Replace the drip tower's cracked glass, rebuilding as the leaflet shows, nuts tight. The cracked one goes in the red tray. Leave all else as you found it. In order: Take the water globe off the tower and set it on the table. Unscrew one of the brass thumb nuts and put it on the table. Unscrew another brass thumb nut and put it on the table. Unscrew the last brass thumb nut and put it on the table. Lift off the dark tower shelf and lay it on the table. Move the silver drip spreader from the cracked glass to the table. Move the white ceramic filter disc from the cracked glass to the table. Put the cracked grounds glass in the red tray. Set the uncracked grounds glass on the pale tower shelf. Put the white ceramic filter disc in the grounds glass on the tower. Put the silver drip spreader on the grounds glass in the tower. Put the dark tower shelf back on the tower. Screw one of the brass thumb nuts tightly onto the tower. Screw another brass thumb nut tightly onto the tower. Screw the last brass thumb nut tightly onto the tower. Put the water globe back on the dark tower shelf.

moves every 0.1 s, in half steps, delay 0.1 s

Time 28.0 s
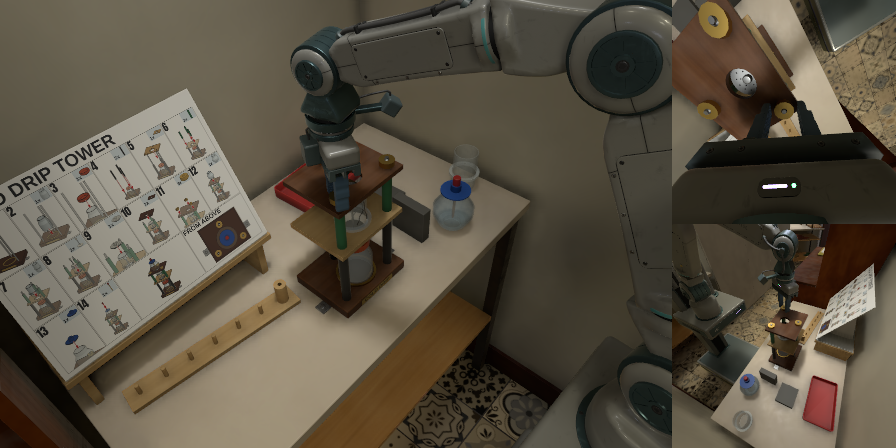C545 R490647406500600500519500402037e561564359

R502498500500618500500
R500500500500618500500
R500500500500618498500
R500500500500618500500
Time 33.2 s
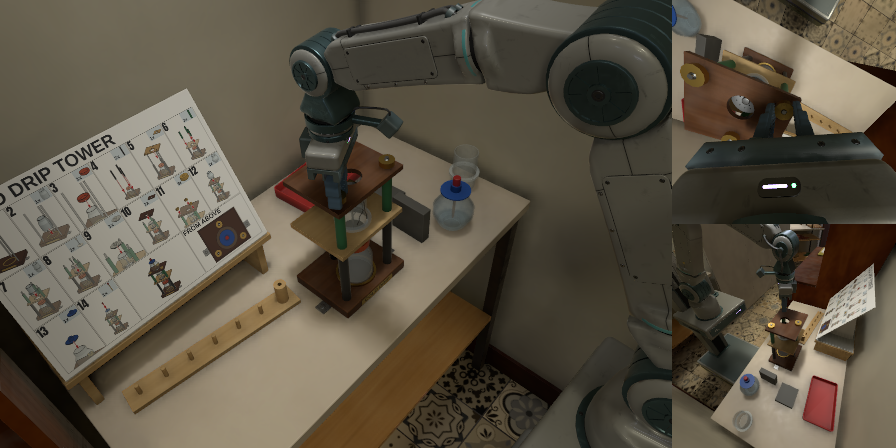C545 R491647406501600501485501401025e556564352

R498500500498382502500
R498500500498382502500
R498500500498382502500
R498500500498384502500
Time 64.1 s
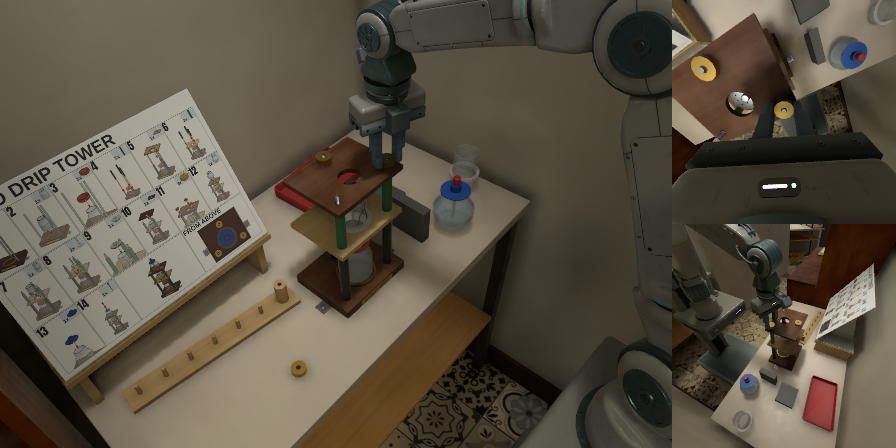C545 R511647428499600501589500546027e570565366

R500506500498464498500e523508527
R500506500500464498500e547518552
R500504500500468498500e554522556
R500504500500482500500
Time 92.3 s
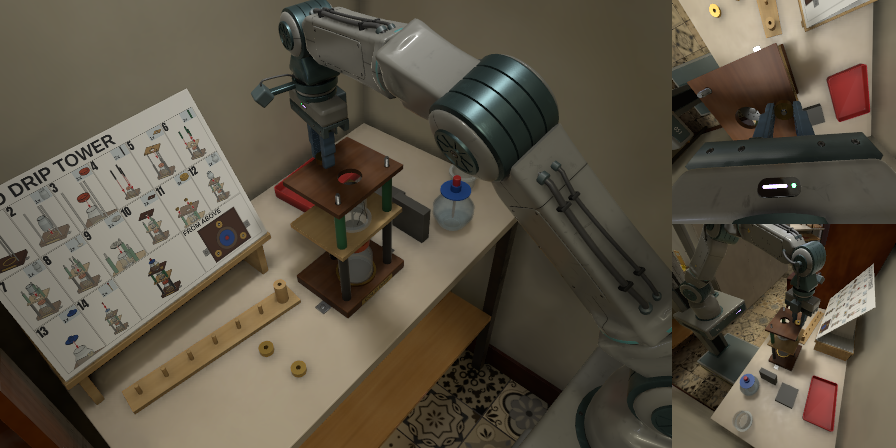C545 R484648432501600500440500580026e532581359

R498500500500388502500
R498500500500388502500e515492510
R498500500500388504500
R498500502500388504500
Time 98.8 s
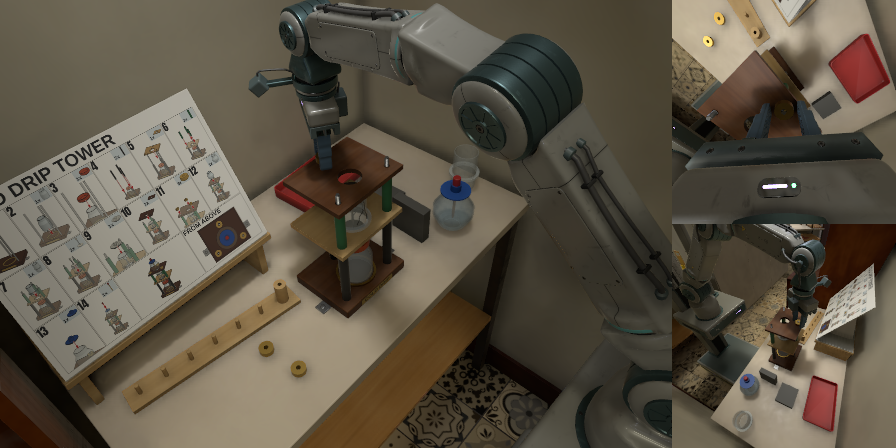C545 R484648432500600500488500599038e538578363

R500502500500606498500
R502500500500578498500
R502500500500554500500
R500500500500542500500
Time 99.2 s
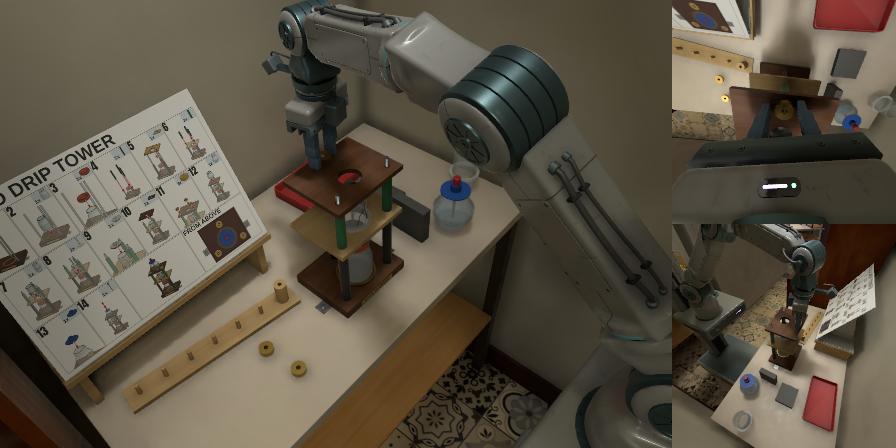C545 R484648432500600500557500582038e535580361

R500500498500540500500
R502502500498540500500e474514485
R502502500498532500500e460520477
R498500500
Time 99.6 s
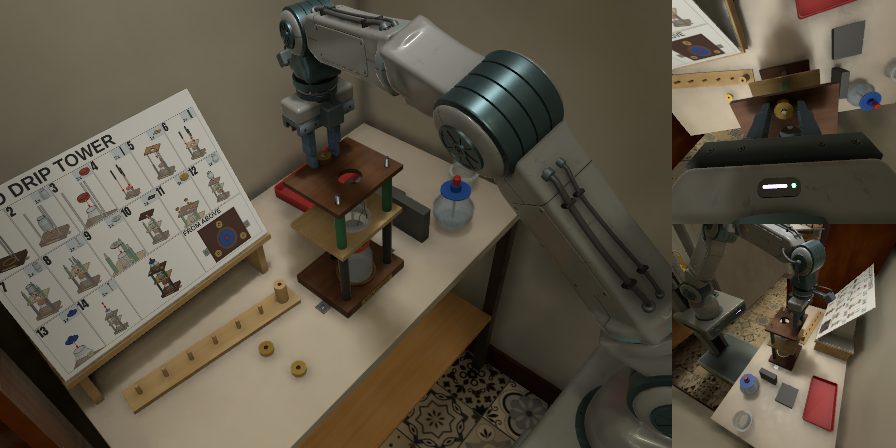C545 R485648432500600500578500562038e532581359

hold
hold
hold
R498500500500500500463
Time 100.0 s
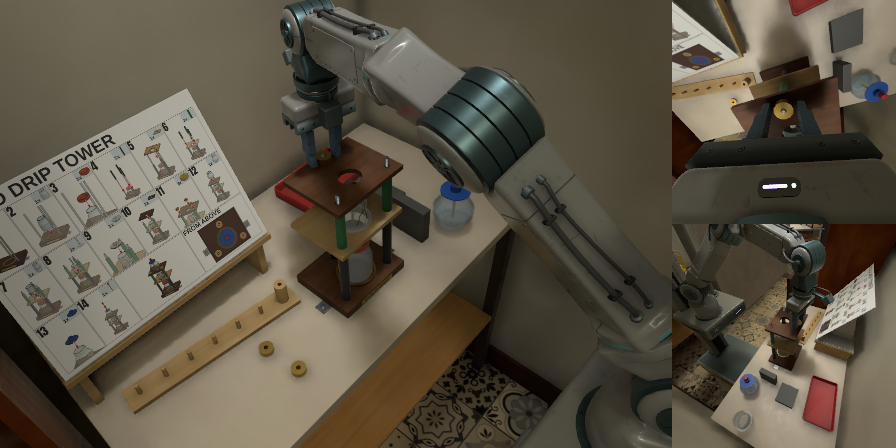C545 R484647432500600500582500557038e529582357

hold
hold
hold
R500500500500476500500
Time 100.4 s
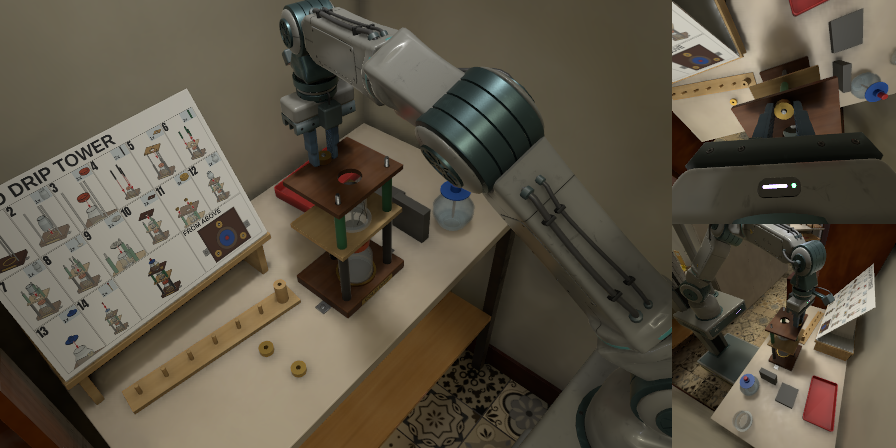C545 R484647432500600500583500556027e529582357

R500500500502432500500
R500500500502396502500
R500500500502384502500
R500500500500382502500
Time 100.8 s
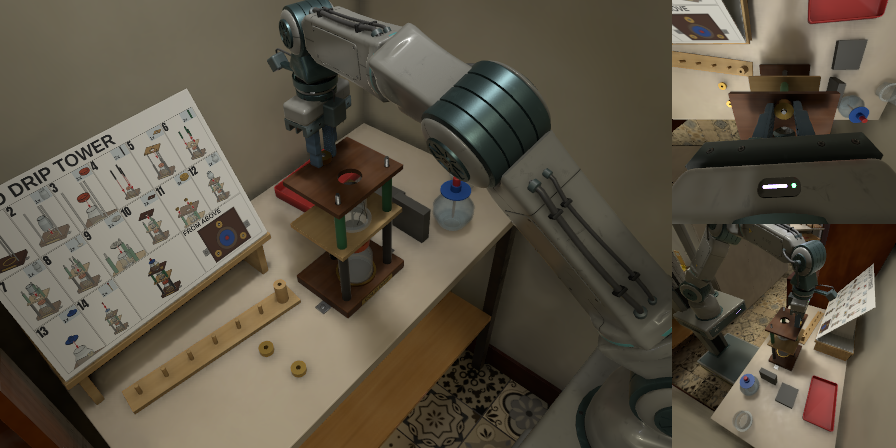C545 R484647432500600500554500584027e531581358

R500500500500382502500
R500500500500382502500
R500500500500382502500
R500500500500382502500
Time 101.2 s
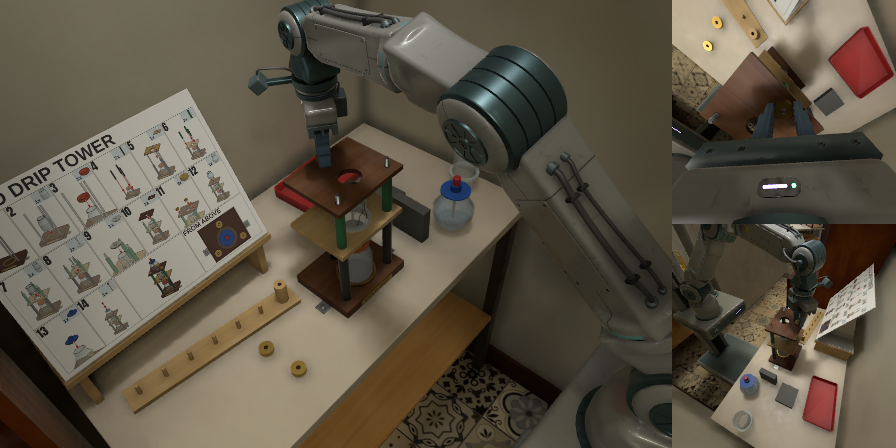C545 R484648432501600500474500597027e535579361

R500500500500382504500
R500500500500382504500
R500500500500382502500
R498500502500382502500
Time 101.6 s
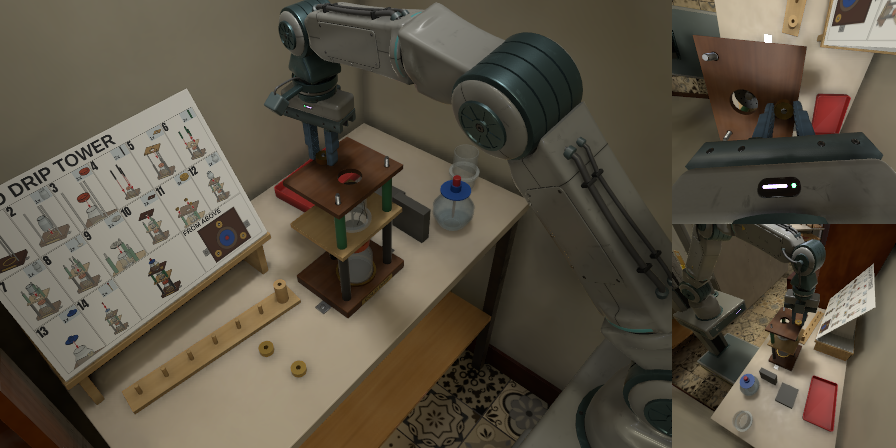C545 R484648432500600500411500546027e539578364

R498500502500382502500
R498500502500382502500
R498500502500382504500
R498500502500382504500
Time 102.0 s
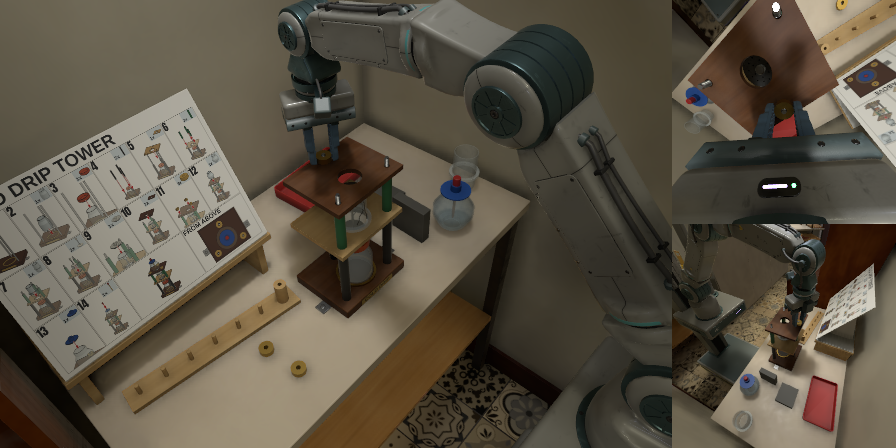C545 R484648432501600500406501465027e542577367

R498500502500382504500
R498500502500382504500
R498500502498384504500
R498500502498384502500
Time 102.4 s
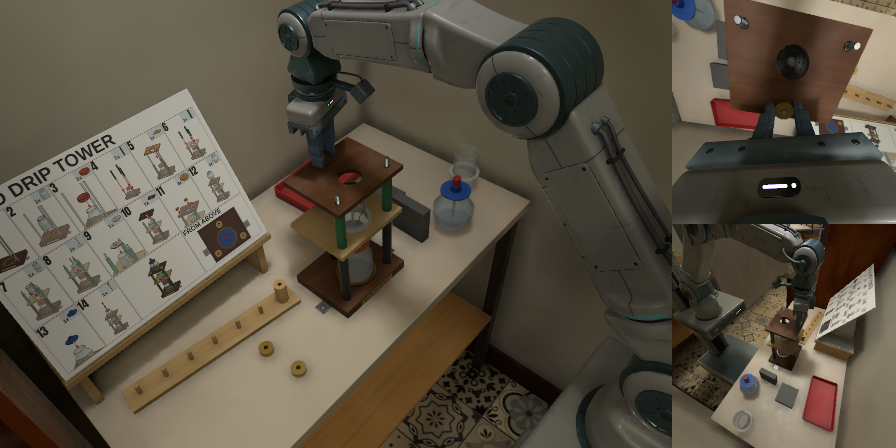C545 R484648432501600501462501407027e546577370

R498500502498382502500
R498500502498382502500
R498500502498382502500
R498500502498382502500
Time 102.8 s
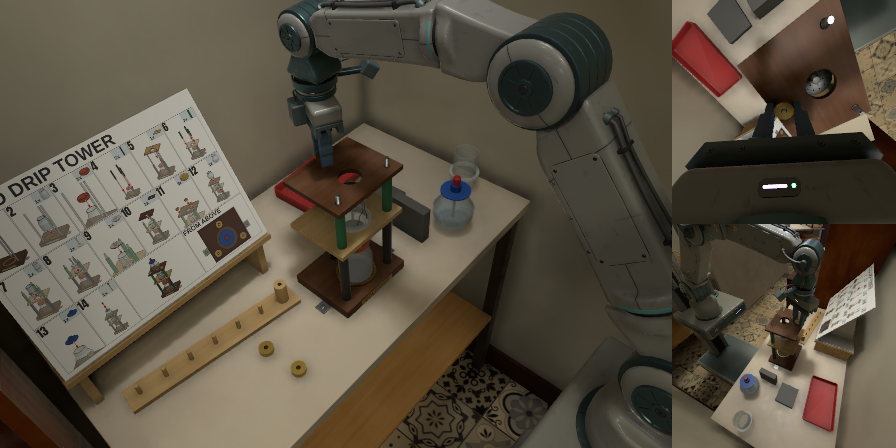C545 R484648432501600501542501409027e549577373

R498500502498382502500
R498500502498382502500
R498500502498382500500
R498502502500382500500
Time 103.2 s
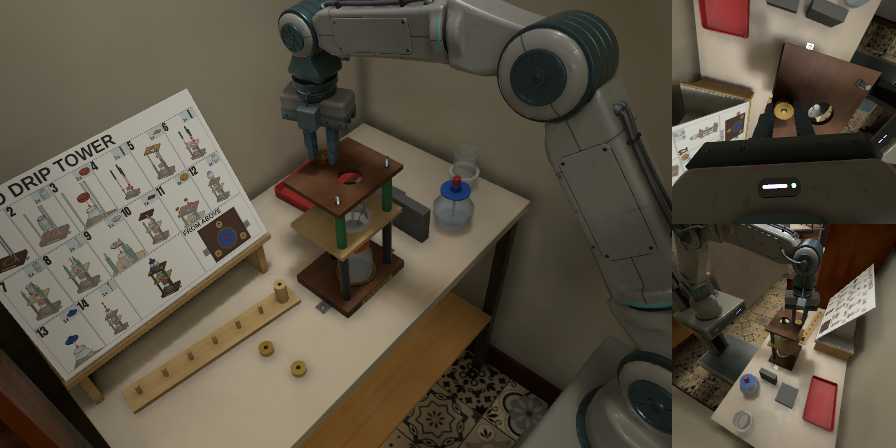C545 R484648432500600500595500470027e553578377

R498502502500382500500
R498502502500398500500e507506511
R498502502500428500500
R498502502500450500500
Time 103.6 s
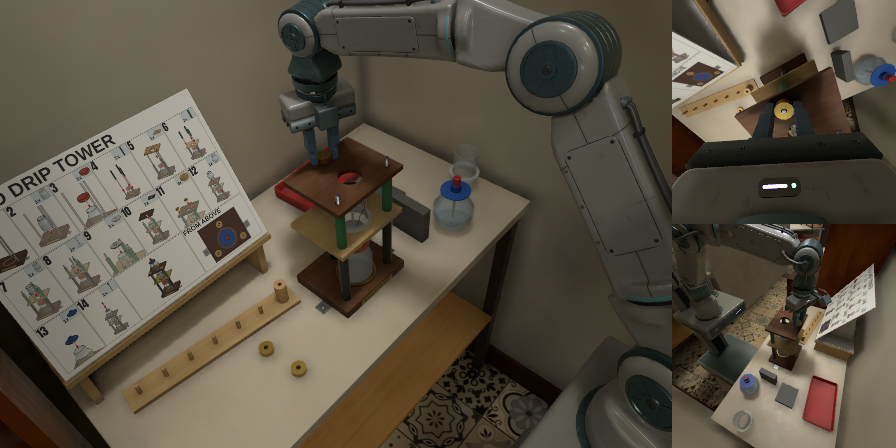C545 R484648432500600500588500547027e555579380

R498502502500460500500
R498502502500460500500e510508515
R498502502500460500500e524520537
R498502502500472500500e528524541
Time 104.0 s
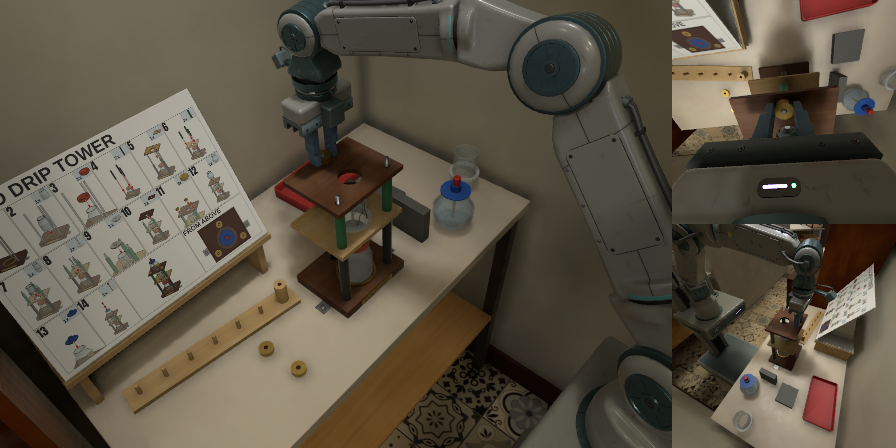C545 R484648432500600500568500573027e556580382

R498500502500488500500
hold
hold
R498500502500500500510
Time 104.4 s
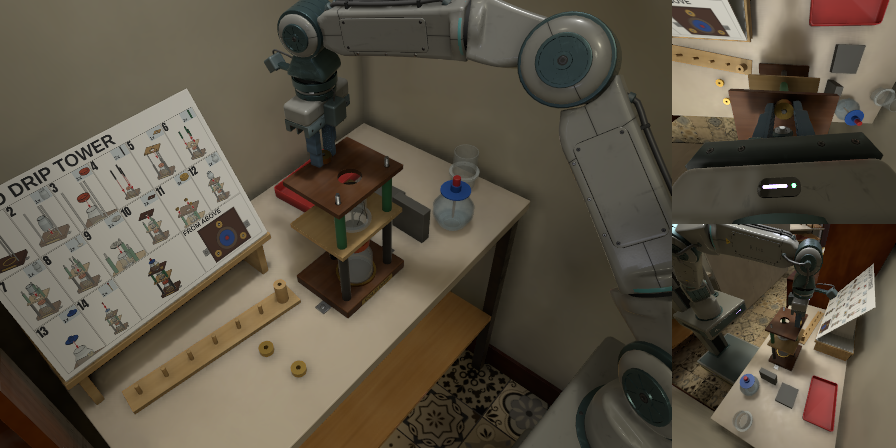C545 R484648432500600500558500582027e560583387

hold
R498502502500502500500
R500502500
R502500500500514500500
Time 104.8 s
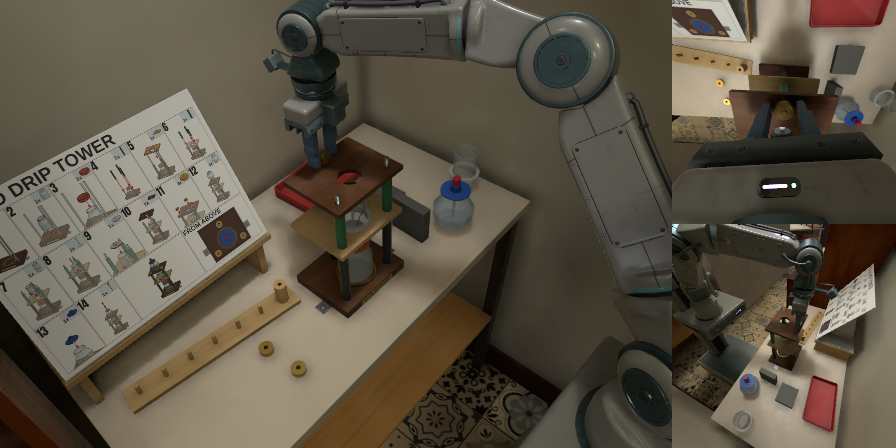C545 R484648433500600500558500582037e560583387

R502500500500556500500
R500500500500596500500
R498500498500614500500
R500500498500616500500
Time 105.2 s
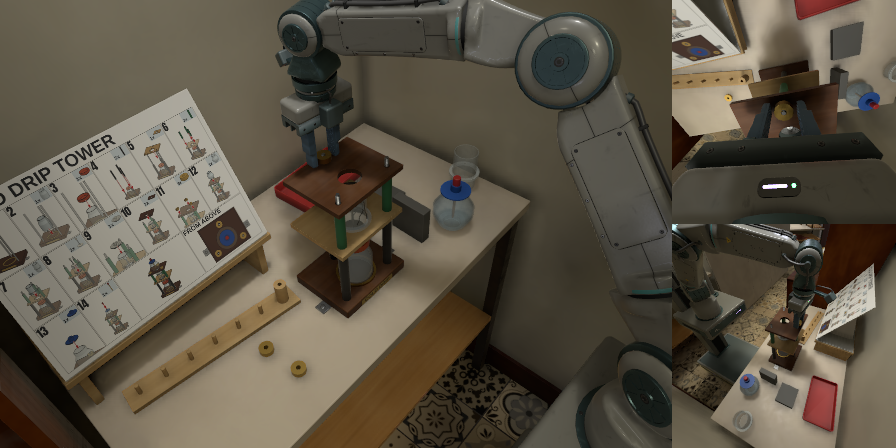C545 R484648433500600500582500557037e559582385

R502498500500618500500
R500498500500618500500
R500500500500618500500
R500500500500618498500
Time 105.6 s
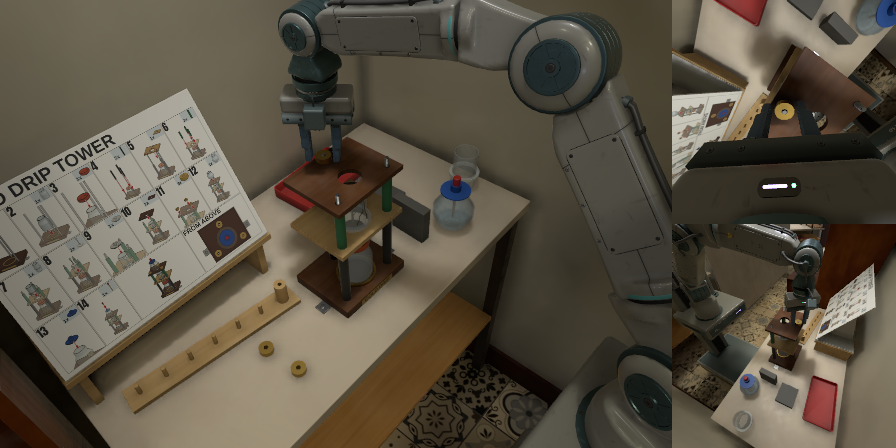C545 R484648433500600500598500478037e556579381

R500500500500618498500
R500500500500618500500
R500500500500618500500
R502498500500618500500
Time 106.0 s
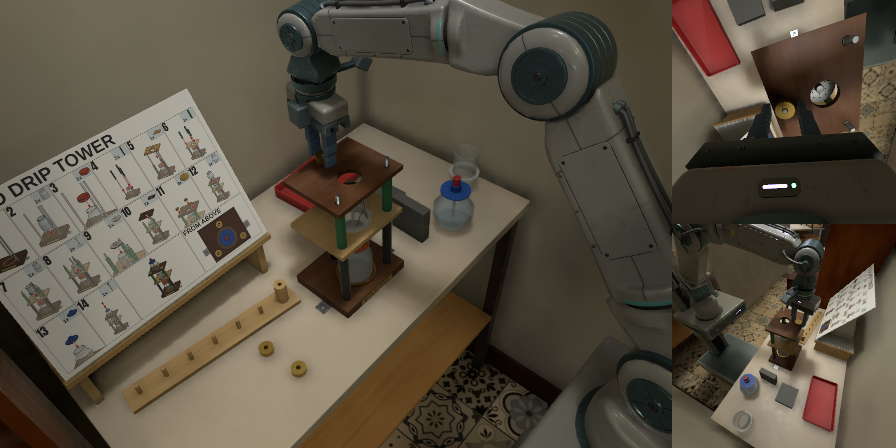C545 R484648433500600500550500413037e553578377

R500500498498618500500
R500500498500618500500
R500500500500616500500
R500500500500616498500
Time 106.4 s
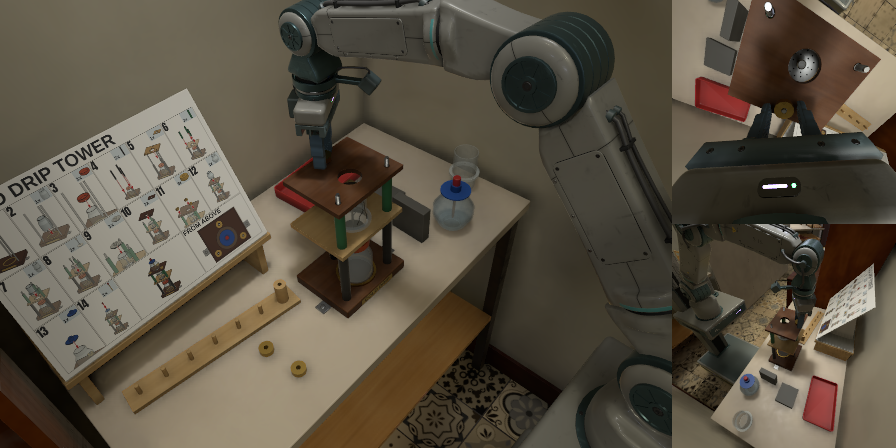C545 R484648433500600500469500405037e550577374

R500500500498618500500
R500500500498618500500
R500500500500618500500
R500500500500618498500
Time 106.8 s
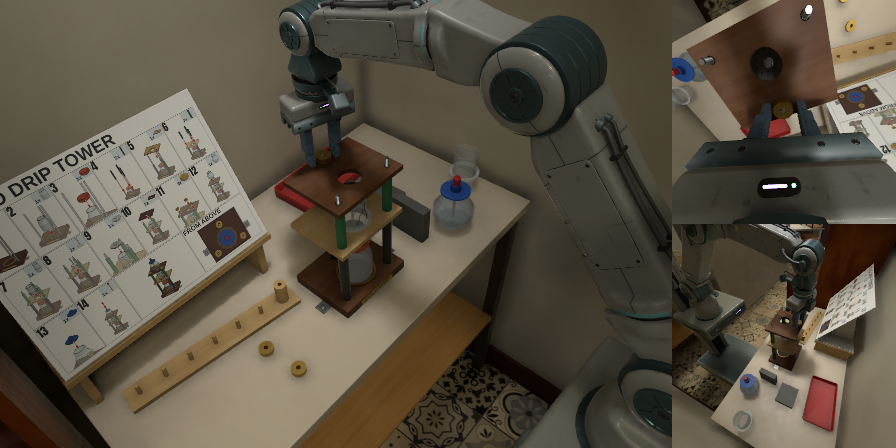C545 R484648433500600500409500458037e546577370

R500500500500618498500
R502500500500618500500
R502500500500618500500
R500498498498618500500
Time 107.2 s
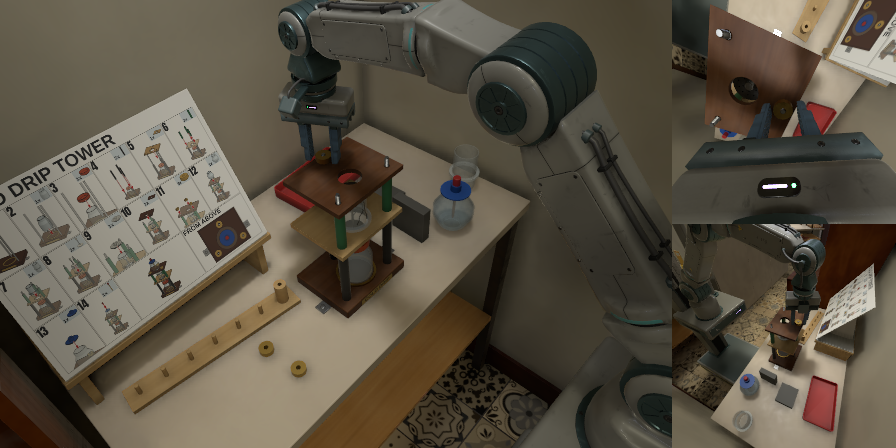C545 R484648433500600500404500529037e543577367

R500500500498618500500
R500500500500618498500
R500498500500616498500
R500500500500616498500
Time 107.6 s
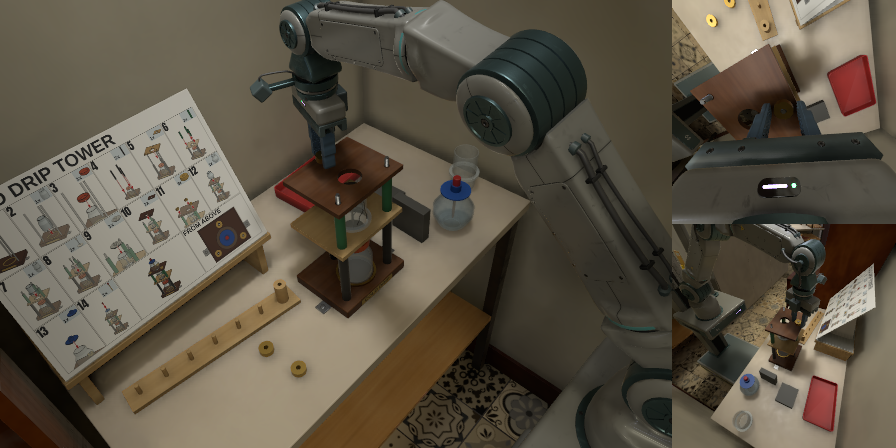C545 R484647432500600500467500594037e539578364

R500500500500618500500
R500500500500610500500
R500500500500582500500
R500500500500556500500
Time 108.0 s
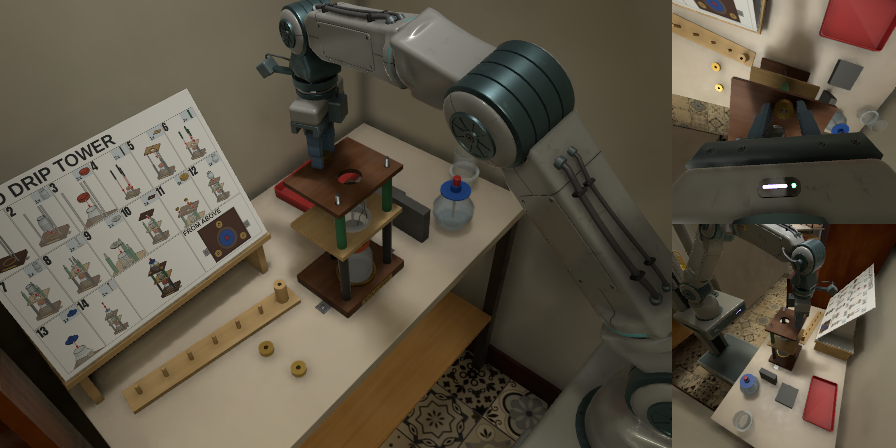C545 R484647432500600500545500589037e536579361

R502500500500542500500
R502500500500540498500
R502504500498540498500e474514485
R500502500498532500500e459522475
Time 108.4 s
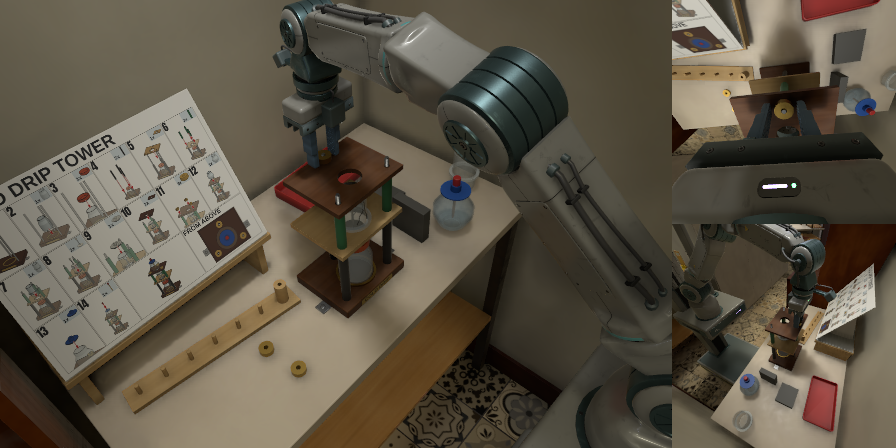C545 R484647432500600500573500568037e534580360

R498500500500516500500
R500498500
hold
R500498500500500500500
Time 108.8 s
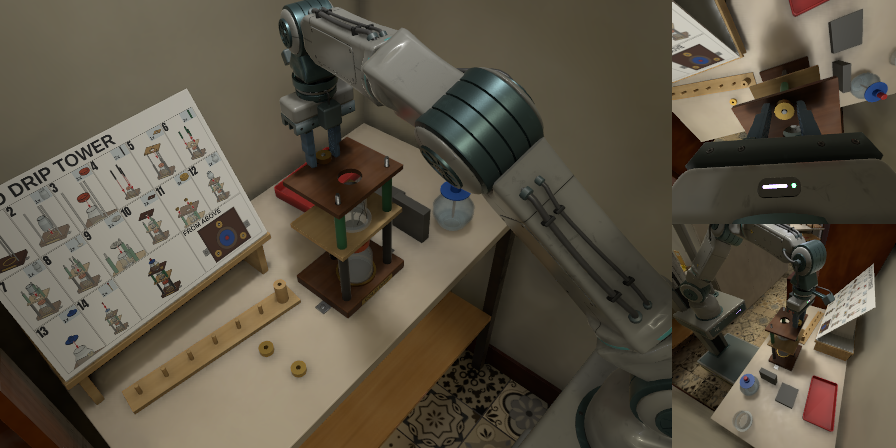C545 R484647432500600500582500557037e529582357

hold
R500500500
R500500500500500500464
hold
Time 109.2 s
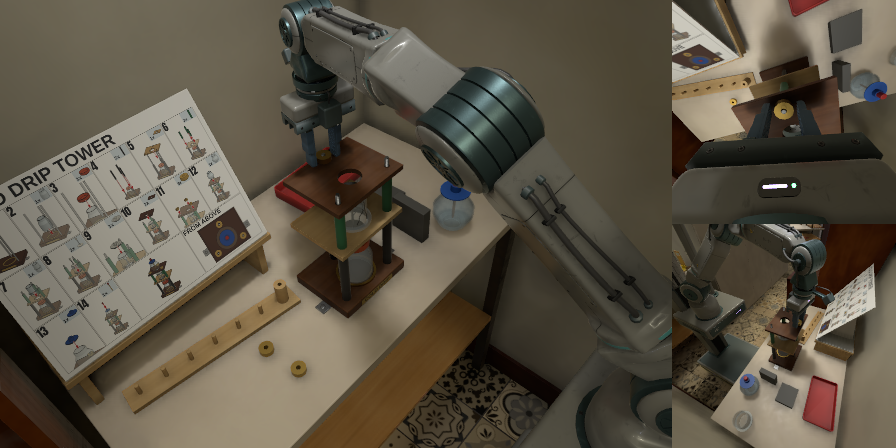C545 R484647432500600500582500557037e529582357

hold
R500500500
R500500500500480502500
R500500500500436502500
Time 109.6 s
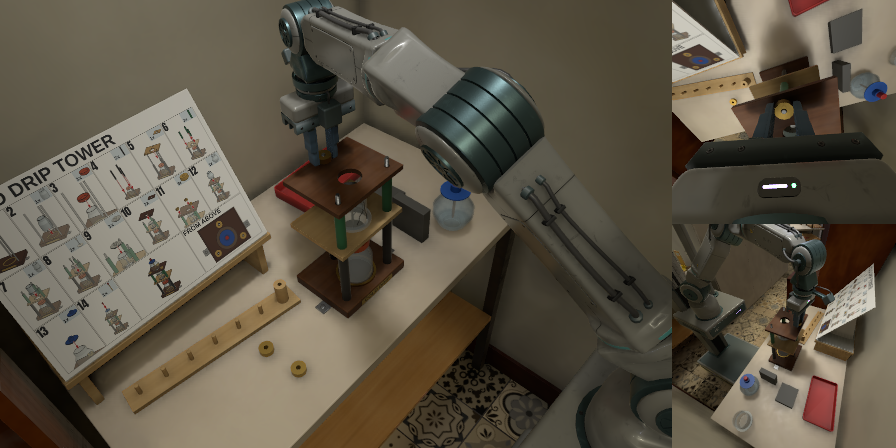C545 R484647432500600500582500557026e529582357

R500500500500398502500
R500500500500384502500
R500500500500382502500
R500500500500382502500
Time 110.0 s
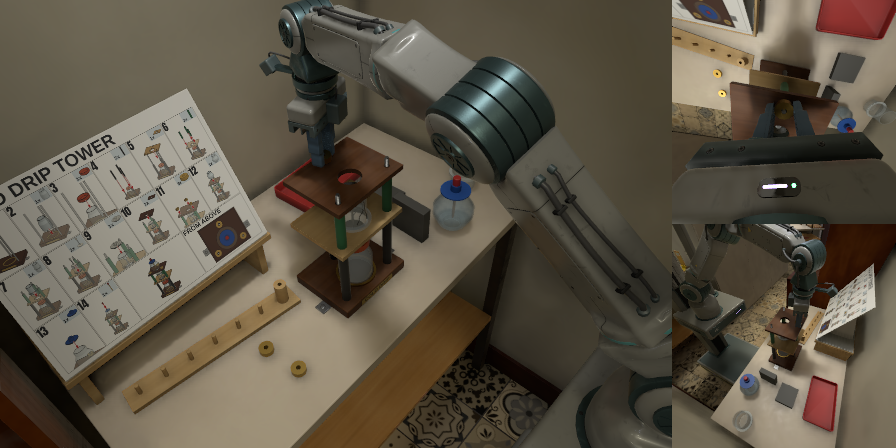C545 R484647432501600500537500593026e532581359

R500500500500382502500
R500500500500382502500
R500500500500382502500
R500500500500382502500
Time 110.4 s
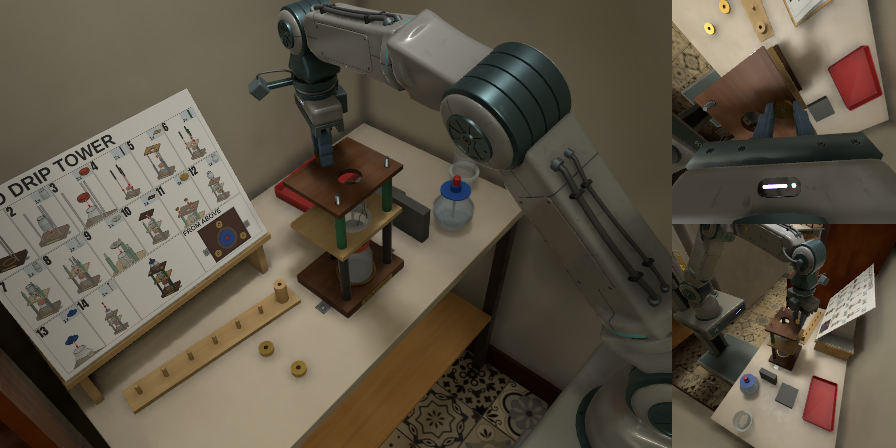C545 R484647432501600500456500590026e536579362

R500500500500384504500
R500500500500384504500
R500500500500382502500
R500500500500382502500
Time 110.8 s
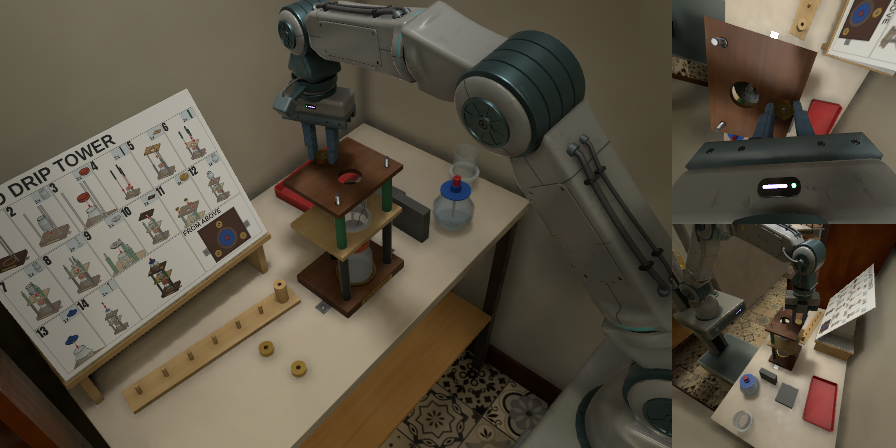C545 R484647432501600500404501529026e540578365

R500500500500382504500
R500500500500382504500
R500500500500382502500
R500500500500382502500
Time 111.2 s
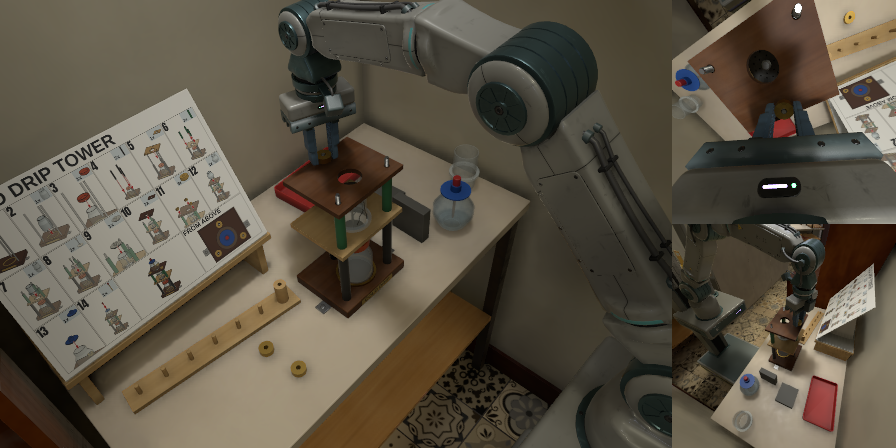C545 R484647432501600501414501449026e544577367

R500500500498382502500
R500500500498382502500
R500500500498382502500
R500500500498382502500
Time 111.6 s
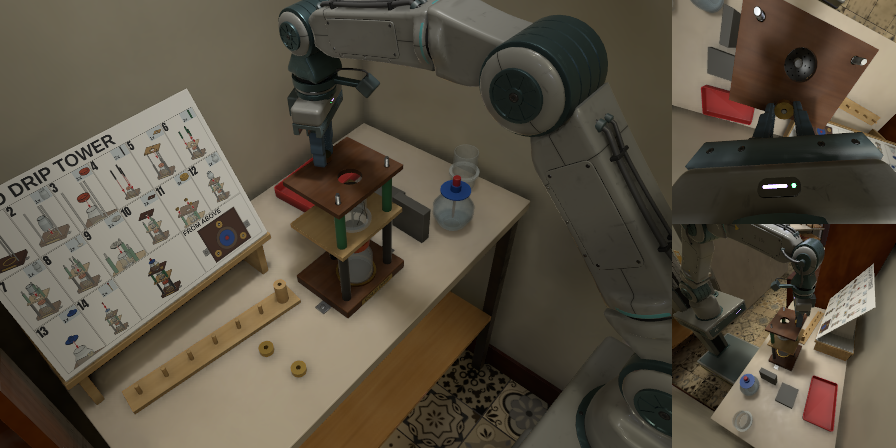C545 R484647432500600501480501402026e547577371

R500500500500382500500
R500500500500382500500
R500500500500382500500e509504511
R500500500500382500500
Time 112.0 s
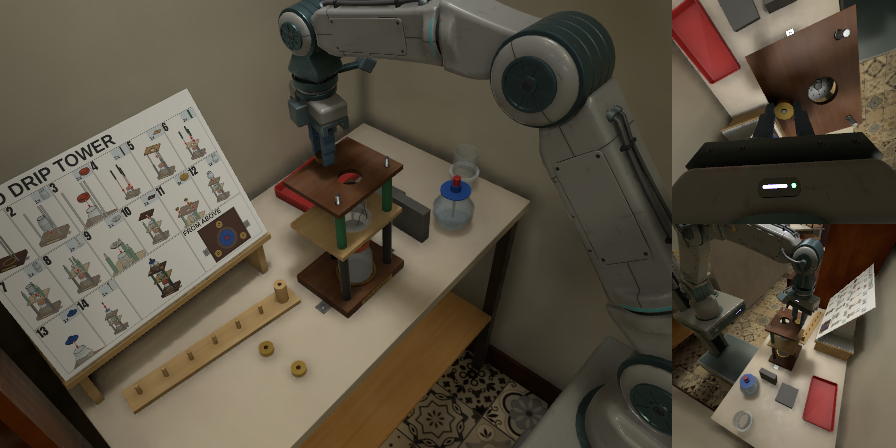C545 R484647432500600500559500419026e550577374

R500500500500382500500
R500500500500382500500
R500500500500382500500
R500500500500382500500
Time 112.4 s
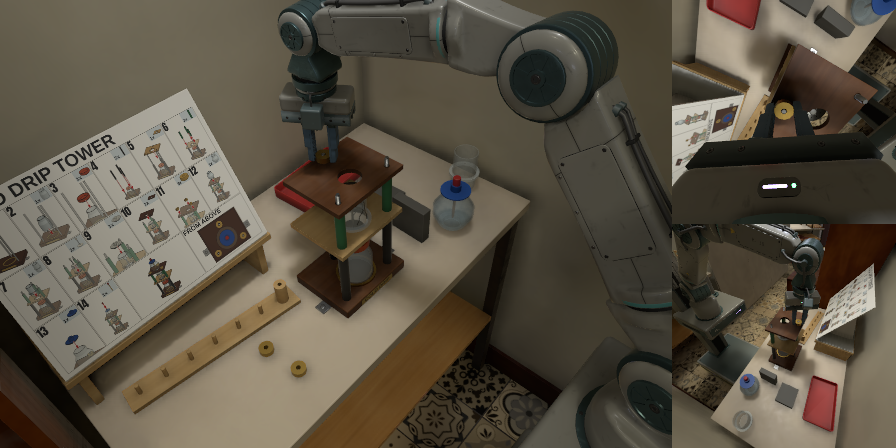C545 R484647432500600500599500489026e553578377

R500500500500396500500
R500500500500426500500
R500500500500448500500
R500500500500458500500
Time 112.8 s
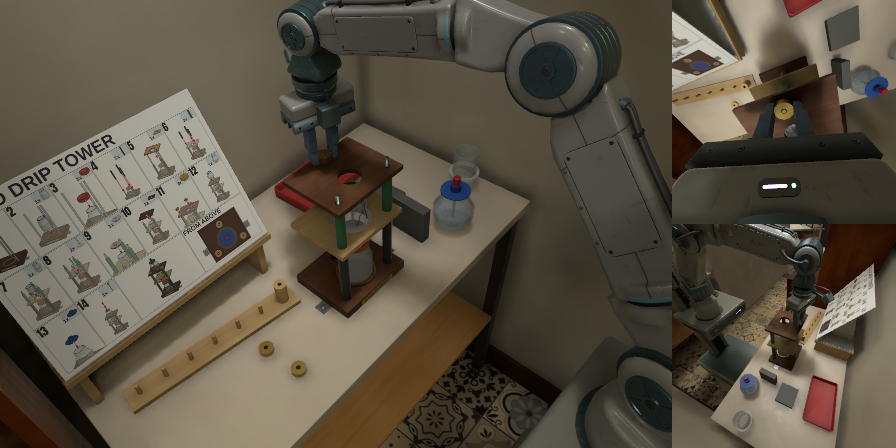C545 R484647432500600500583500556026e555579380

R500502500500460500500e511506513
R500502498500460500500e526516535
R500500500500470500500e530522542
hold
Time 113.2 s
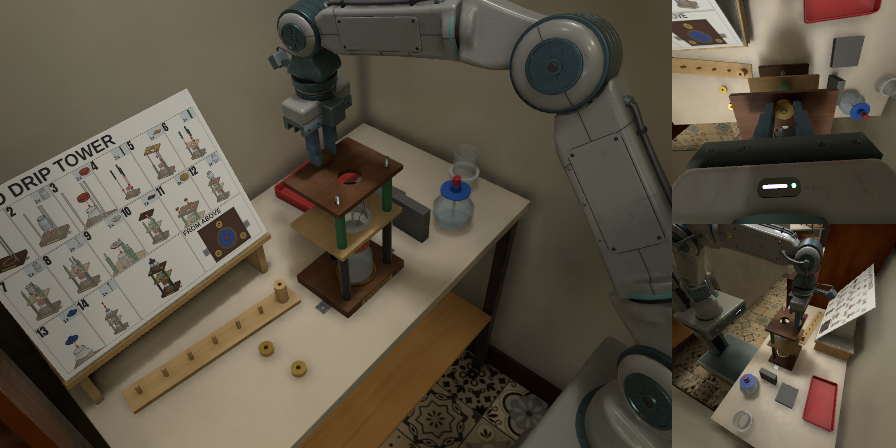C545 R484647432500600500563500578026e558580383

hold
R500500500500500500500
R500500500500500500511
hold
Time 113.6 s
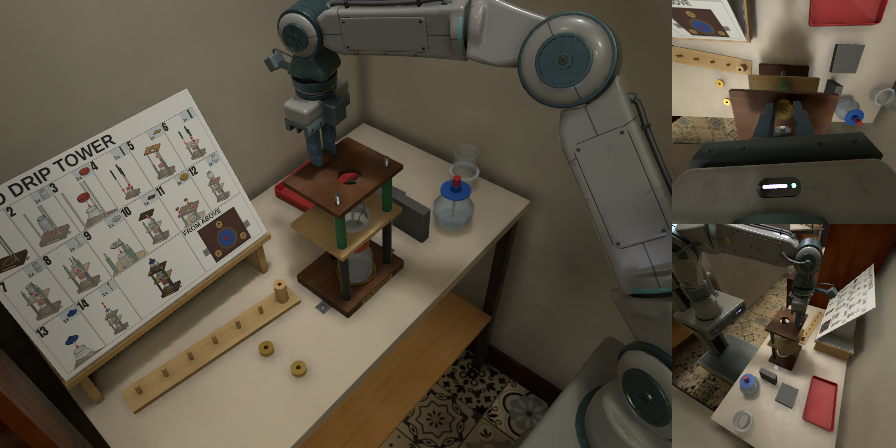C545 R484647432500600500558500581026e560582387

hold
R500500500500528500500
R500500500500572500500
R500500498500606500500
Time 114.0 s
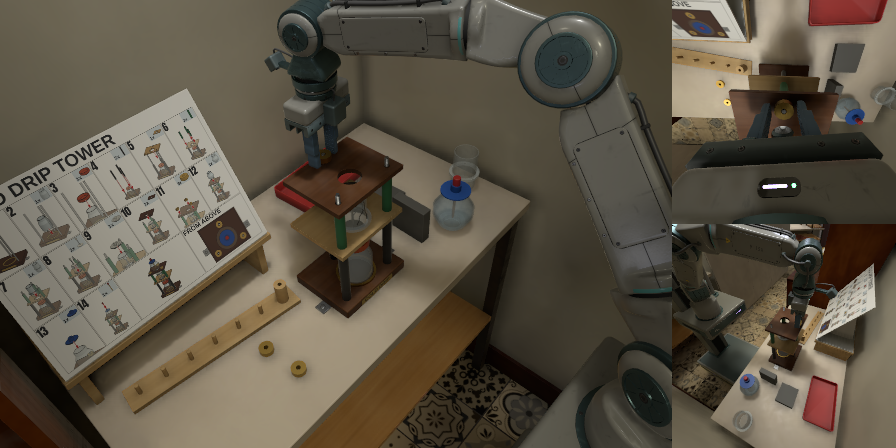C545 R484648432500600500563500578037e560582386

R500500500500618500500
R500498500500618500500
R500498500500618500500
R500500500500618500500
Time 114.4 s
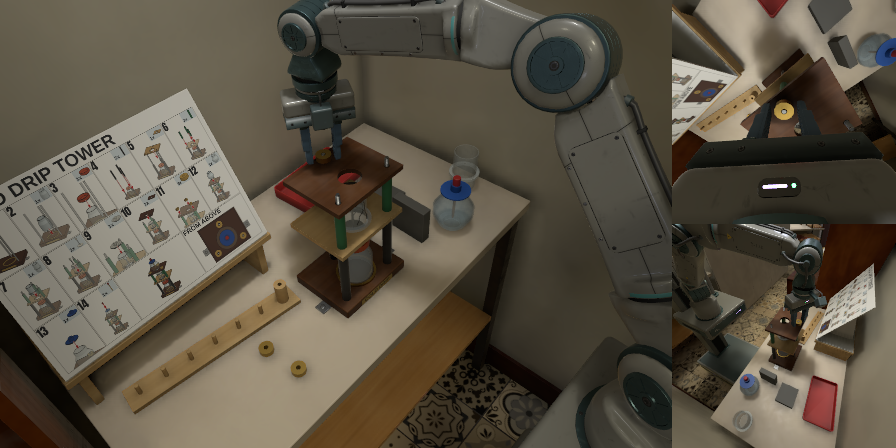C545 R484647432500600500599500511037e557580382

R500500500500618500500
R500500500500618500500
R500500498500618500500
R500500500500618500500
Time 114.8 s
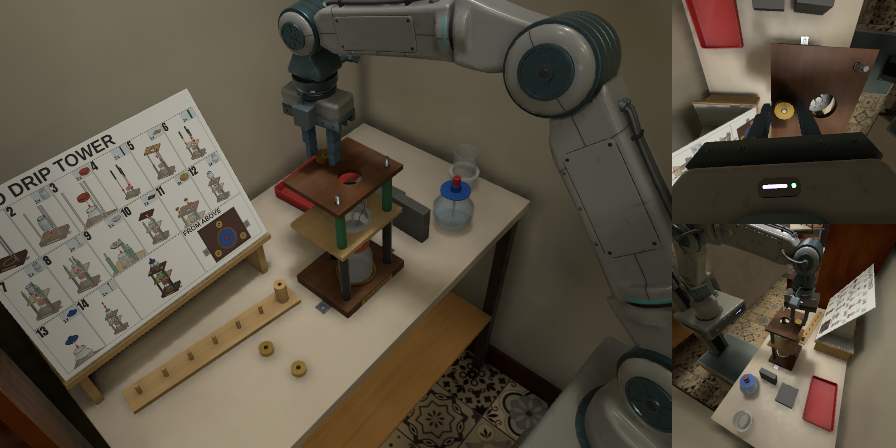C545 R484647432500600500575500434037e554578378

R500498500498616500500
R500498500498616498500
R500500500500618498500
R500500500500618498500
